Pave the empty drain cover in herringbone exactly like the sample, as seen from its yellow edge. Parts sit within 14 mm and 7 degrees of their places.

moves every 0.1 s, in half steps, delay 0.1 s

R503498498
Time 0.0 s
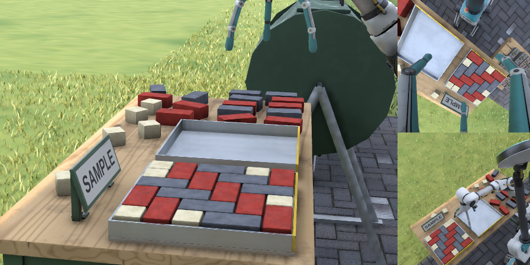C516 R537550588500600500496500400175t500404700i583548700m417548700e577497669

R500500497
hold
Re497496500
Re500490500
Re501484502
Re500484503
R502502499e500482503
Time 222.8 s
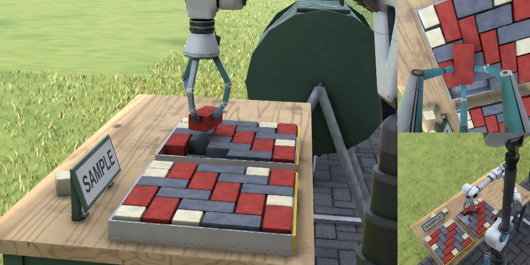C516 R502602633501600503561501421050t500467698i529516699m476514698e537510709

R482502408500468500500
R489508427500472500500
R493510453501480502500
R498508473501488502500
R500504488m521487494
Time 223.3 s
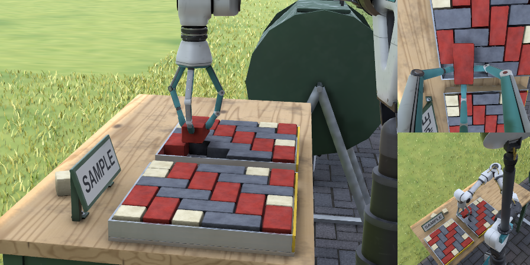C516 R498604616501600503576502435050t500467698i529516699m476514698e527511698

hold
hold
R503496498
R503496498
hold
Rt501525494m520487494
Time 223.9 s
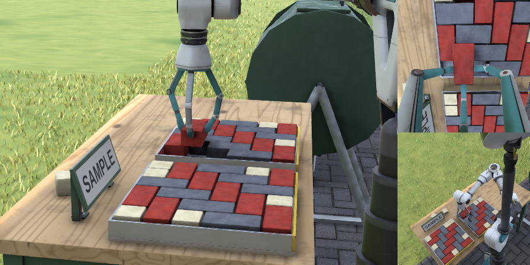C516 R498605615500600503577502436050t500467699i529516699m476514698e527511697

hold
hold
R503494498t501526493i469474486m519487494
R505494497
hold
Rt501525493
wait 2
R503500498500498500500
R504508500
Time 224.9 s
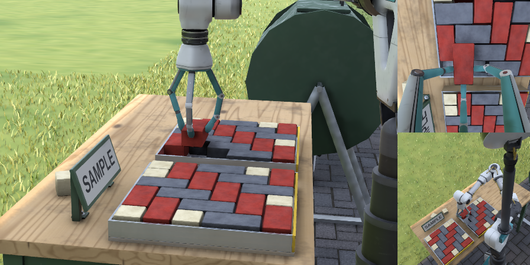C516 R498605615500600503577502437050t500467698i529516699m475514698e527512697

R504522500t501526493m518488494
R503534501
R502540499
R502542499t501525494i469473486m518488495
R503534498
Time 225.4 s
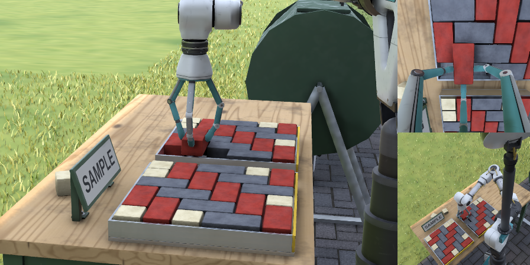C516 R499612616501600503578501437050t500467699i529516699m475514698e527516697

R503524498
R503512498t501526493m518489495
R501508497t501520495i476480490m513492496
Rt500507499i492493498m505497499
R502502496t500499500i501500500m499500500
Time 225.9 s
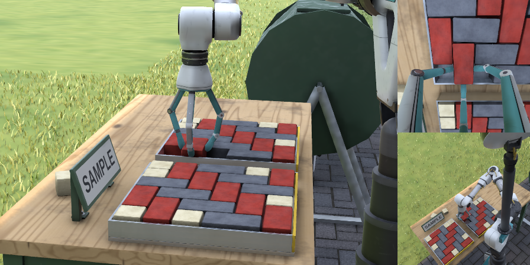C516 R499617615500600503578501437051t500466699i529516699m475514698e526519697

R502500496t500499500
R503498493t500498500i501500500m497501501
Rt500498500i502500500m496502501
R501498495t500494500i505503500m491506501
Rt500494500m487508501
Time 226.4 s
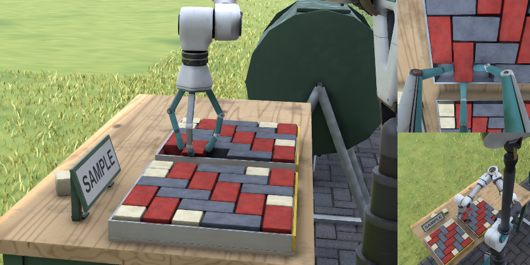C516 R499616615500600503578502437058t500462699i532518700m473515698e526519696

Rt500497500m488508501
Rm496503501
Ri501501500
R501492497t500500501m502499500
R496486498
R481474492500502500500
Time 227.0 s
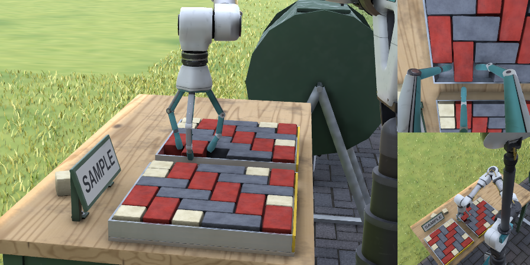C516 R499616615500600503578502437071t500458699i536520700m463521700e526518696

R461464489498504501500t500502500i498499500m502499500
R427452483498508501500t500505499i494497499m505497499e487476478
R400446478498508501500t500502500i498499500m502499500e478468460
R381448473498508501500
R372454470498508501500
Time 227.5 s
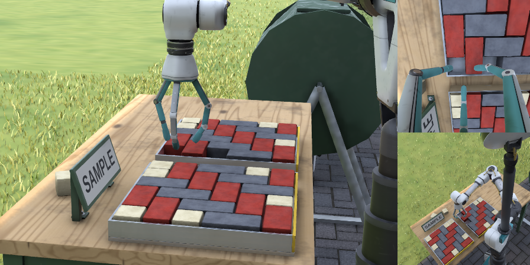C516 R485608612501600502575501434063t500461699i532519699m467519699e522513690

R372468470498510501500i501501500
R371480472498510501500
R377492474499510503500e464514421
R385504476499508503500e468518419
R405522478499508503500e474522427
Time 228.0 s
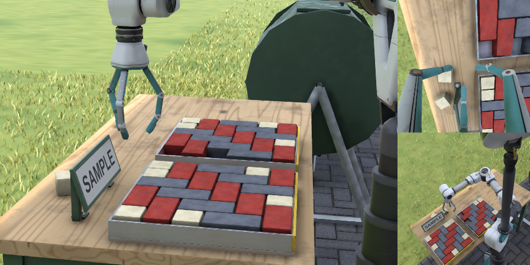C516 R458603606501600501570500429066t500461700i534520699m466520699e514514674

R427534483499506503500
R453540488499506503500
R475536494
R489524497
R499514498
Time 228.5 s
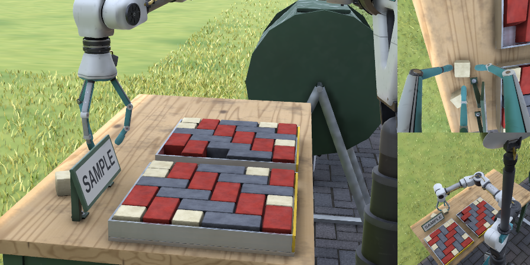C516 R445610603501600500567500426066t500461700i534520699m466520699e511520664

hold
hold
hold
R503506501
R504514502
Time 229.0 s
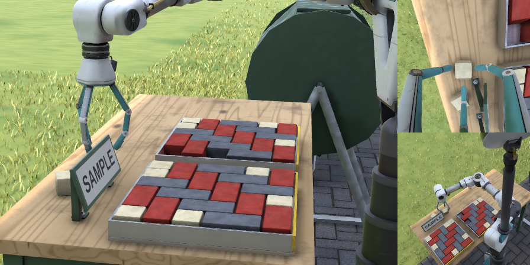C516 R445612603500600500567500426066t500461700i534520699m466520699e511520664

R504528502
R503534501
R503532501
R502524499t500503500i498499500m502499500
R502514499t500509500i493496500m507496500
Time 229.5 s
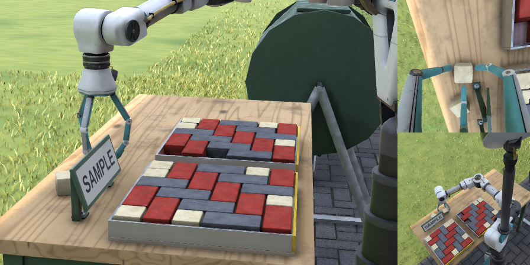C516 R445619604500600500567500426065t500461700i534520699m467520699e511524664

Rt500512500i490494500m510494500
Rt500503499i497498499m503498499
R503500498t500510497i486490496m512493497
Rt500520493i474482491m525486491
Rt500526492i469479489m531483489
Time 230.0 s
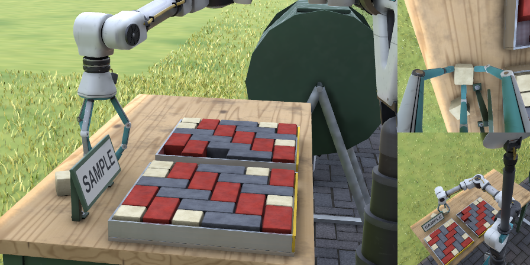C516 R445620604500600500567500426052t500468699i528518699m473516699e511525664

hold
Ri469478489
Rt500523494
hold
R502496499
R502494499
R503488498i470477489
R506482499
R521474504500498500500m527485491
